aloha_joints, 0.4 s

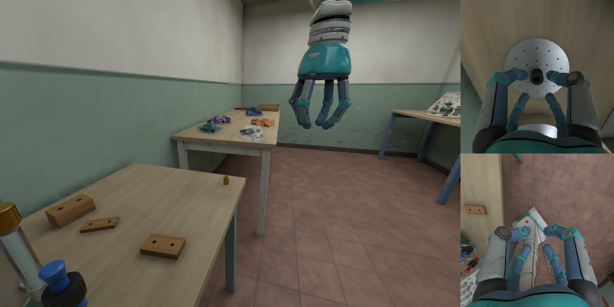R joints 75 90 -66 123 -77 87 42, 362 -358 333, -1 1 -100, -99 -15 1, 33, tips 0 -23 123, 23 0 123, 0 23 123, -23 0 123. L joints 44 61 -61 64 -98 68 -83, 481 499 54, 0 -1 -100, -5 -100 1, 44, tips 0 28 123, 29 0 123, 0 -29 123, -29 0 123. Torso joints 499. Base. Camera 156 -47 393, 80 -48 -35, -51 -86 0
[0.772, 1.063, -1.057, 1.115, -1.714, 1.179, -1.454, 0.35, 0.000, 0.028, 0.123, 0.029, 0.000, 0.123, 0.000, -0.029, 0.123, -0.029, 0.000, 0.123, 1.300, 1.579, -1.148, 2.155, -1.350, 1.513, 0.728, 0.26, 0.000, -0.023, 0.123, 0.023, 0.000, 0.123, 0.000, 0.023, 0.123, -0.023, 0.000, 0.123, 0.499, 0.000, 0.000, 0.000]

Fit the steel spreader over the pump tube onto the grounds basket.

[0.752, 1.004, -1.068, 1.030, -1.729, 1.122, -1.490, 0.24, 0.000, 0.020, 0.123, 0.021, 0.000, 0.123, 0.000, -0.023, 0.123, -0.023, 0.000, 0.123, 1.300, 1.579, -1.148, 2.155, -1.350, 1.513, 0.728, 0.26, 0.000, -0.024, 0.123, 0.023, 0.000, 0.123, 0.000, 0.023, 0.123, -0.023, 0.000, 0.123, 0.499, 0.000, 0.000, 0.000]
